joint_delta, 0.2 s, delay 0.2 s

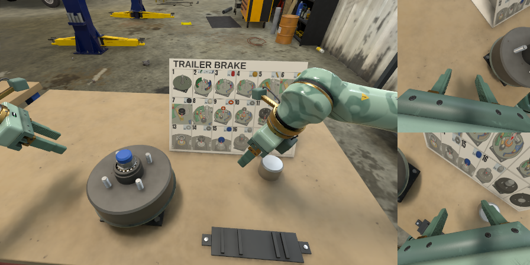R joints 91 62 -79 127 -130 93 5, 469 -222 936, 28 18 -94, 53 -85 0, 79. L joints 87 56 -69 89 -108 86 -57, 593 274 956, 25 -44 -86, -88 -47 -1, 56. Torso joints 257. Base. Head -12 42. Camera 183 -17 1298, 73 -15 -67, -21 -98 0

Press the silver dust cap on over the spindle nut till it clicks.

R472583485451527483403500 L500500500499500500500500 B500500500 E500500
